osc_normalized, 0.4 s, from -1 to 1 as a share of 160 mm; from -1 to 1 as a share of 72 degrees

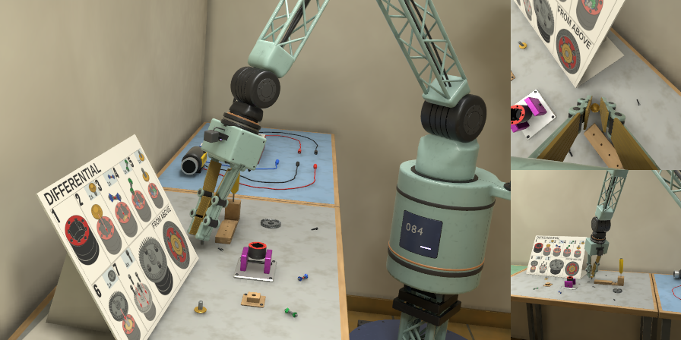R 858 -197 48, 36 -8 -93, -22 -97 0, 21. Base. Camera 1839 758 584, -74 -61 -28, -65 76 7

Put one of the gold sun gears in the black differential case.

[0.003, 0.272, 0.238, -0.003, 0.003, 0.039, 1.00, 0.000, 0.000, 0.000]
